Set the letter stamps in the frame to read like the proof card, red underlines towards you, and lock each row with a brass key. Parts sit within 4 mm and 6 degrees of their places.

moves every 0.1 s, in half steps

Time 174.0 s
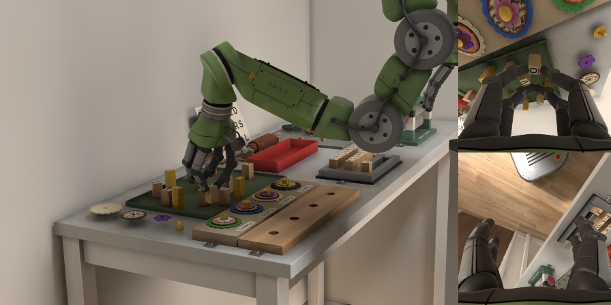C514 R625584678500600500400500504126t518426647i518574647m482574647r482426647e658550614 L482610624483596523420501439016t518515646i518484646m482495646r482507646e563575589

L495442528487486490500
L498458552489474491500
L501476577491464491500
L513490598495454493500
L526496612498446496500
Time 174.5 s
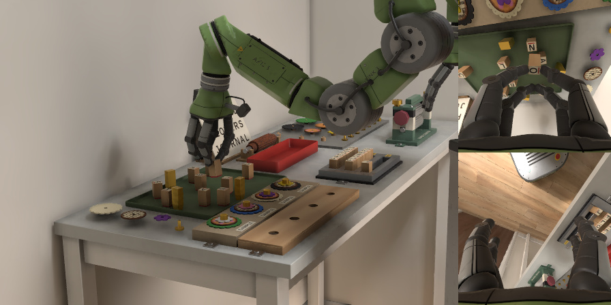C514 R625584678500600500400500504126t518426647i518574647m482574647r482426647e658550614 L483601643486599509443499418016t518515646i518484646m482496646r482507646e552568595

L547498620500442498500e485488541
L567498622502442500500e491486545
L587498619502442500500e503482545
L602498610502442500500e509478547
L618500596502442498500
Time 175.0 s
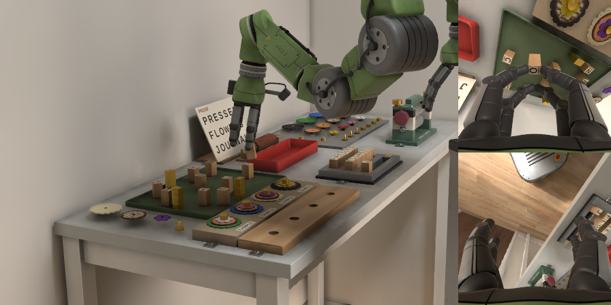C514 R625584678500600500400500504126t518426647i518574647m482574647r482426647e659550614 L504601673482598500492499400016t518515646i518484646m482496646r482507646e550563607

L630500583504442498500
L635500566504442498500
L639500550502442498500
L639500532500442498500
L635500519500442498500
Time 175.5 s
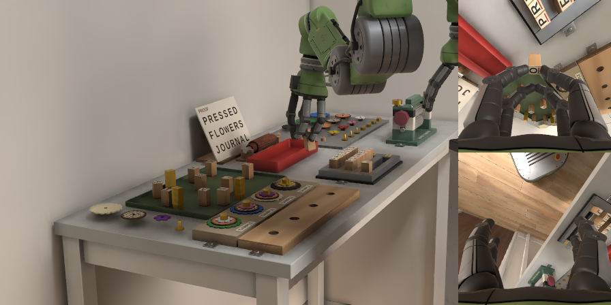C514 R626584678500600500400500504126t518426647i518574647m482574647r482426647e659550614 L540601687484598492543500410016t518515646i518484646m482496646r482507646e558554616

L630502507500440502500
L623504496498442504500
L608508488493444505500
L595514482489448507500e527476525
L572516484489458509500
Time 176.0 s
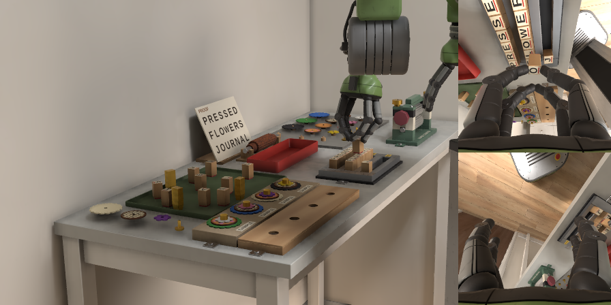C514 R626584678500600500400500504126t518426647i518574647m482574647r482426647e659550614 L569604685484596479580501440016t518515646i518484646m482496646r482507646e566545621

L550516486489468507500
L527510491489480505500
L513506493492490503500
hold
L500500498
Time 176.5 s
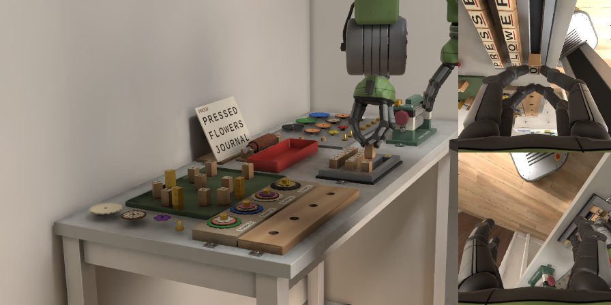C514 R626584678500600500400500504126t518426647i518574647m482574647r482426647e659550614 L575606683483594470587500451016t518515646i518484646m482496646r482507646e570542626

hold
hold
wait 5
L500506498
L502516498
L502524498
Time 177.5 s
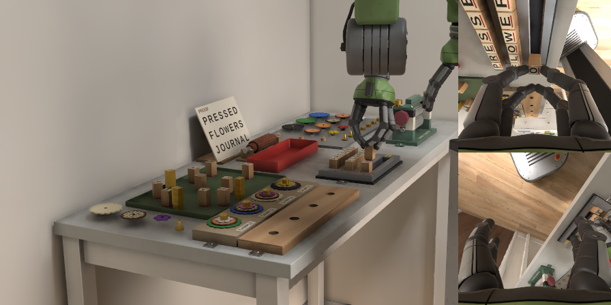C514 R626584678500600500400500504126t518426647i518574647m482574647r482426647e659550614 L575607683483594470587500451016t518515646i518484646m482496646r482507646e570543627

L500528498
L498526498
L500524498
L498520496
L499514494
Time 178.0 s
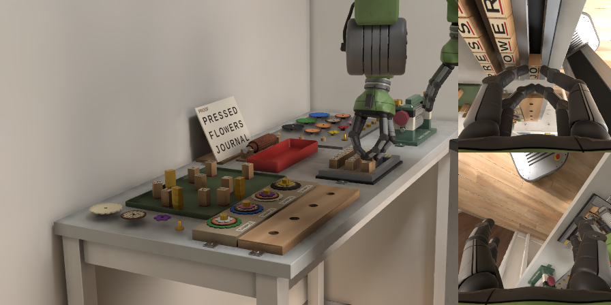C514 R626584678500600500400500504126t518426647i518574647m482574647r482426647e659550614 L575614683483594470587500451016t518515646i518484646m482496646r482507646e570547627

L497508494
L498504496
hold
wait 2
L500500498t500496498i500506498m500506497r500494497
L500502498t500501500i500501500m500501500r500499500
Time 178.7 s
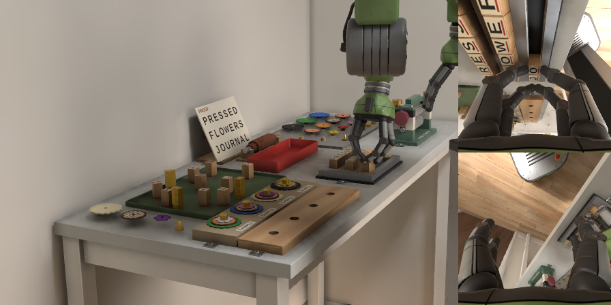C514 R626584678500600500400500504126t518426647i518574647m482574647r482426647e659550614 L575616683483594470587500451016t518515646i518483646m482495646r482507646e570548626

Li500499500m500499500r500501500
L498498496t500501500i500498500m500498500r500501500
L498494496t500502500i500497500m500498500r500502500
L498488498t500503500i500497500m500497500r500503500
L500484500t500506500i500494500m500490500r500511500
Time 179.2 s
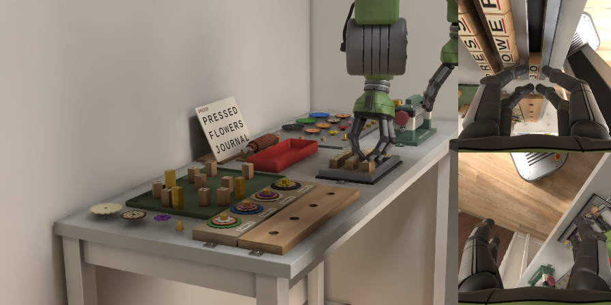C514 R626584678500600500400500504126t518426647i518574647m482574647r482426647e659550614 L574614683483594471587500451023t518519646i518480646m482492646r482511646e569547626

L496480498t500503500i500496500m500487500
L484470498t500501500i500499500r500508500
L466462500i500502500
L437468503500502500500m500497500
L411482506500504500500r500501500
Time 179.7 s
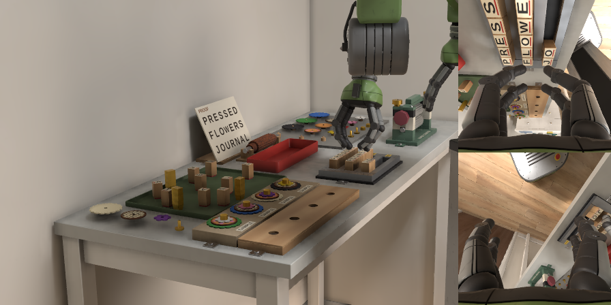C514 R626584678500600500400500504126t518426647i518574647m482574647r482426647e659550614 L565607683483594471587500450027t518521646i518479646m482480646r482520646e567544625

L384494507500506500500e464516502
Re500498502 L370498508500506500500e459526505
L364500509500506500500
L362498511500508502500
L362498509502508502500
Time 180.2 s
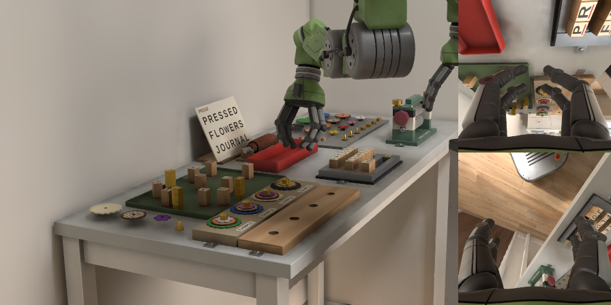C514 R626584678500600500400500504126t518426647i518574647m482574647r482426647e659549614 L534607686483594471584499446027t518521646i518479646m482479646r482521646e556548628

L362498509502508502500
L362500509502506502500
L362502509502506502500
Re500498502 L366504509502508502500e438506533
L376508510502508502500
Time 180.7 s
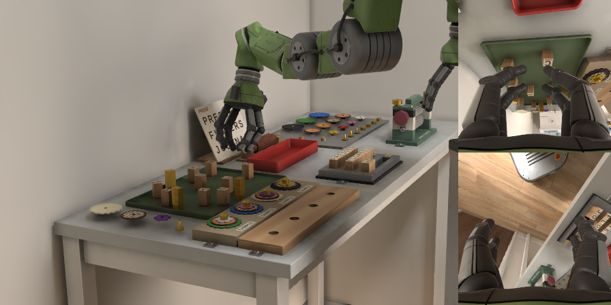C514 R625584678500600500400500504126t518426647i518574647m482574647r482426647e659549614 L495608689481594472581499441027t518521646i518479646m482479646r482521646e541549636

L398510509502506502500
L423510505
L455506503502504504500
L480502502
L496500502
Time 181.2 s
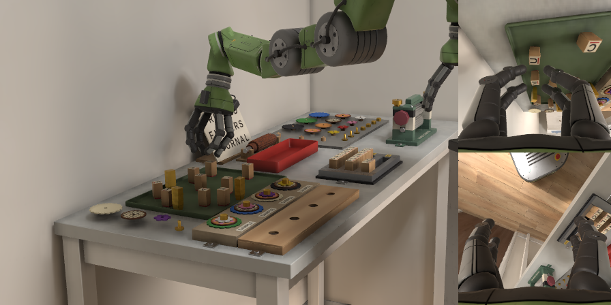C514 R625584678500600500400500504126t518426647i518574647m482574647r482426647e659549614 L480610691479594473579500439027t518521646i518479646m482479646r482521646e532548641

hold
L502500498500500500500
hold
hold
hold
hold
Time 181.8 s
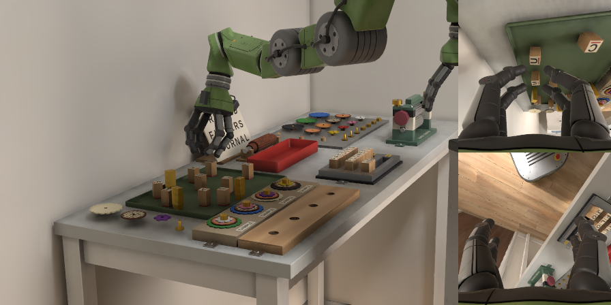C514 R625584678500600500400500504126t518426647i518574647m482574647r482426647e659549614 L480610691479594473579500439027t518521646i518479646m482479646r482521646e532548641

hold
hold
L504496498
hold
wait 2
L500510498
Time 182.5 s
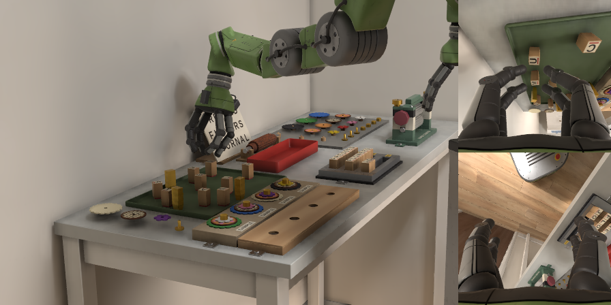C514 R625584678500600500400500504126t518426647i518574647m482574647r482426647e659549614 L480610691479594473579500438027t518521646i518479646m482479646r482521646e532548641

L500522500
L500526500
L502522500t500498500i500502500m500502500r500498500
L502514498t500495500i500504500m500505500r500496500
L502506498
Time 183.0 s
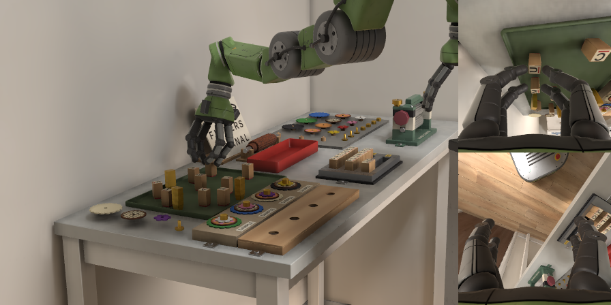C514 R625584678500600500400500504126t518426647i518574647m482574647r482426647e659549614 L480616691479594473579500439021t518518646i518482646m482482646r482518646e532549641

Lt500495500i500504500m500505500r500496500
Lt500495500i500504500m500505500r500496500
Lt500501500i500499500m500505500r500496500
Lt500501500m500505500r500496500
Lm500505500r500496500
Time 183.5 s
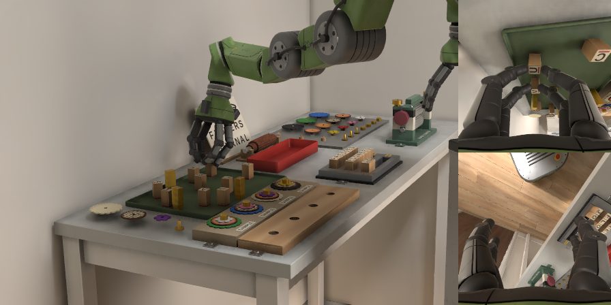C514 R625584678500600500400500504126t518426647i518574647m482574647r482426647e659549614 L480616691479594473579500439020t518517647i518482647m482489647r482513646e532549641

Lm500505500r500496500
Lm500505500r500496500
Lm500505500r500496500
Lr500496500
Lr500495500
Lt500496499i500504499m500505498r500496498
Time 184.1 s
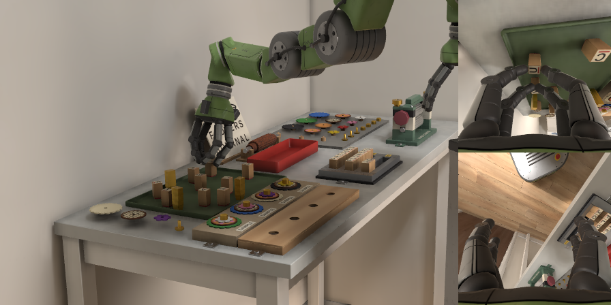C514 R625584678500600500400500504126t518426647i518574647m482574647r482426647e659549614 L480616691479594473579500439020t518517647i518481646m482494647r482507647e532549641

L502494498t500492497i500509497m500510495r500492495
L502484498t500498499i500499500m500502499r500497499
L502464498t500497499i500504499m500506498r500494498
L506446499t500494498i500510497m500511495r500489496
L520438498t500492497i500515495m500515493r500485493
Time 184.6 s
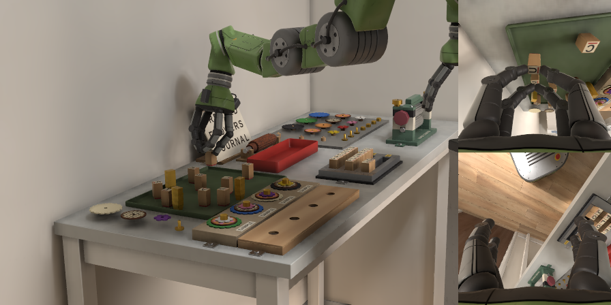C514 R625584678500600500400500504126t518426647i518574647m482574647r482426647e659549614 L481608691479594474579500438016t518515646i518483646m482495647r482507646e532547641

L541442497t500492497i500513495
L573460496500496500500
L601478495e548504481
L623492496498494500500t500491497e557510478
L635498495498492500500
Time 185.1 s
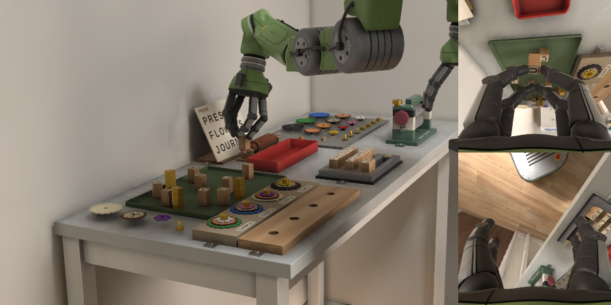C514 R625584678500600500400500504126t518426647i518574647m482574647r482426647e659549614 L504600690479594473581501441016t518515646i518483646m482495647r482506646e543547636

L641502496498492498500
L642502494498492498500
L642500494498492498500
L642502494498494498500
L643502496500494498500
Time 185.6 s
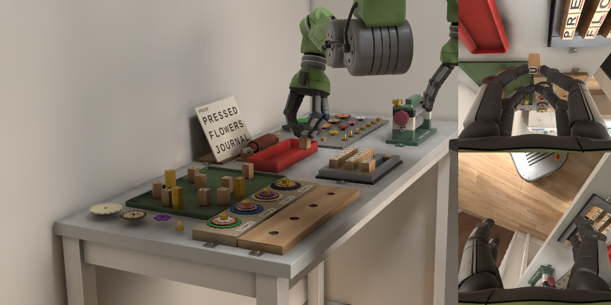C514 R626584678500600500400500504126t518426647i518574647m482574647r482426647e659549614 L541600689481594472584501446016t518514646i518483646m482495647r482506646e557543630

L641504496500492498500
L635512495498492498500
L629518494498492498500
L607520494e535500508
L581518495500496498500e527506507
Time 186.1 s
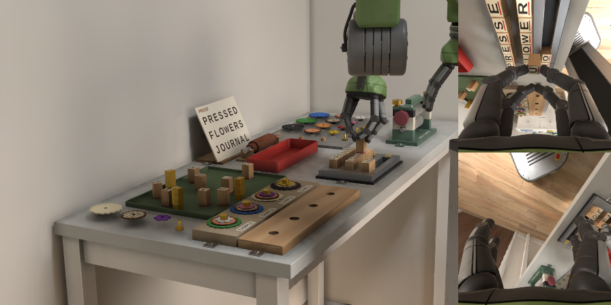C514 R626584678500600500400500504126t518426647i518574647m482574647r482426647e659549614 L572604688482594471587501450015t518514646i518483646m482495647r482506646e569539630

L549514495
L525506497
hold
L502500498
hold
hold
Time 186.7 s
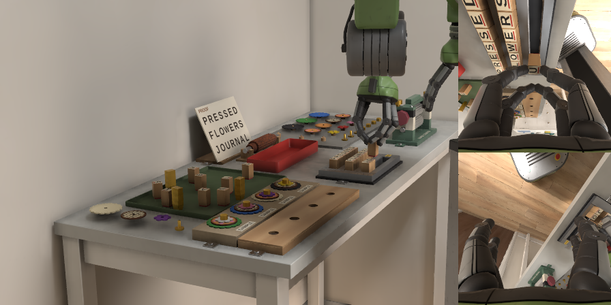C514 R626584678500600500400500504126t518426647i518574647m482574647r482426647e659549614 L577605688483594470587500451015t518514646i518483646m482495647r482506646e571540631

hold
hold
hold
L496500498
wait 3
L500506498500498500500
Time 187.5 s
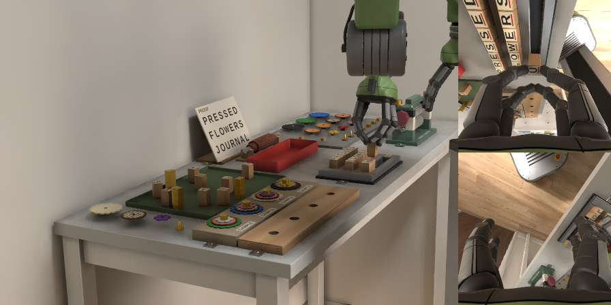C514 R626584678500600500400500504126t518426647i518574647m482574647r482426647e659549614 L577606688483594471587500451015t518514646i518483646m482495647r482506646e571540631

L500516498
L500524498
L498528498
L498526498
L500524498
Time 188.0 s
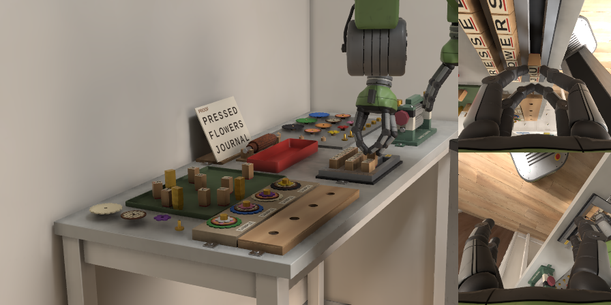C514 R626584678500600500400500504126t518426647i518574647m482574647r482426647e659549614 L577612687484594470588500452015t518514646i518483646m482495647r482506646e571543631

L498520496
L499514494
L497508494
L496504496
hold
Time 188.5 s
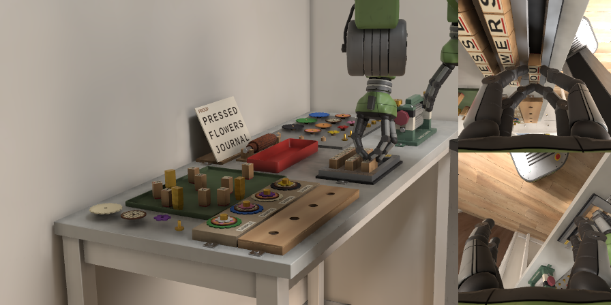C514 R626584678500600500400500504126t518426647i518574647m482574647r482426647e659549614 L577615687484594470588500452015t518514646i518483646m482495647r482506646e571545631

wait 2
L498500498t500496498i500506498m500507497r500493497
L498502498t500501500i500501500m500501500r500499500
Li500499500m500499500r500501500
L500500496t500501500i500498500m500498500r500501500
L500494496t500501500i500497500m500498500r500502500
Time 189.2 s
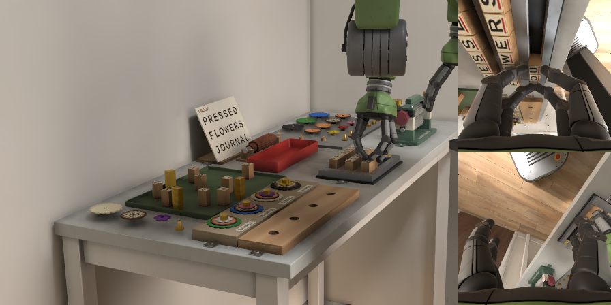C514 R626584678500600500400500504126t518426647i518574647m482574647r482426647e659549614 L577615687483594470588500452019t518517647i518483646m482494647r482508647e571545631

L498488498t500502500i500496500m500497500r500502500
L498484498t500506500i500492501m500489500r500511500
L496480498t500504500i500494501m500486500r500511500
L488470499500496500500t500501500i500498501r500509500
L472462497500494500500t500499500i500502500
